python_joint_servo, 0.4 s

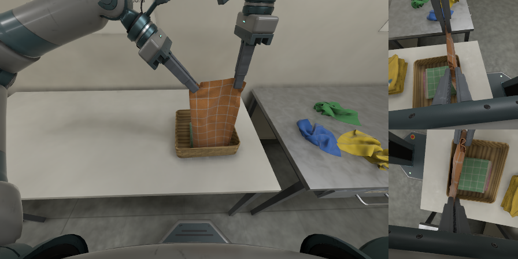R joints 137 30 -117 103 -47 83 -33, 516 -136 357, -8 3 -100, 100 6 -7, 2. L joints 102 38 -76 113 117 -66 -9, 507 1 352, -3 -65 -76, -100 -3 6, 11. Torso joints 654. Base. Head 0 49. Camera 133 0 576, 66 0 -75, 0 -100 0
right.servo_j([2.389, 0.515, -2.042, 1.802, -0.817, 1.446, -0.569])
right.gripper.move(0.002)
left.servo_j([1.782, 0.664, -1.329, 1.979, 2.045, -1.152, -0.152])
left.gripper.move(0.011)
torso.move(0.654)
base.move(0.000, 0.000, 0.000)
head.move(-0.001, 0.850)

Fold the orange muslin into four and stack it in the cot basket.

right.servo_j([2.313, 0.465, -2.081, 1.683, -0.872, 1.415, -0.644])
right.gripper.move(0.003)
left.servo_j([1.731, 0.640, -1.367, 1.854, 2.016, -1.152, -0.282])
left.gripper.move(0.001)
head.move(-0.001, 0.848)
